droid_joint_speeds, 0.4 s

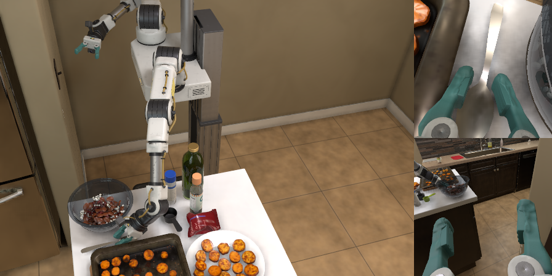R joints 107 88 69 142 1 32 59, 351 -116 296, 39 92 -7, 91 -37 17, 72. L joints 70 91 -5 44 -110 -51 -119, 356 670 28, 71 1 -70, 1 -100 0, 22. Torso joints 865. Camera 370 1631 1346, -23 -70 -67, -96 28 3

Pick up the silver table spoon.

[0.00, 0.00, 0.00, 0.00, 0.00, 0.00, 0.00, 0.00, -0.02, 0.12, -0.02, -0.16, -0.01, -0.01, 0.06, 0.69, 0.000]
